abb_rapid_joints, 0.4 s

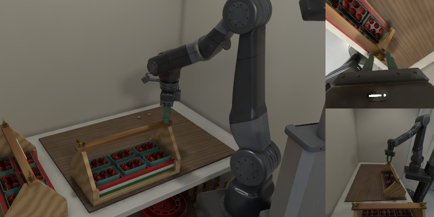R joints -34 20 100 0 60 -32, 420 164 210, 0 0 -100, 91 -41 0, 36. Torso joints 455. Base. Camera -676 552 834, 85 -29 -45, -29 -95 5
MoveAbsJ [-33.9,20.2,99.6,-0.1,60.1,-32.0], vmax, fine, tool0;
g_MoveTo 35.8;
Set_torso [455.1];
Set_base [0.0,0.0,0.0];

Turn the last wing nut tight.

MoveAbsJ [-33.8,20.3,99.5,-0.1,60.1,-32.1], vmax, fine, tool0;
g_MoveTo 12.0;
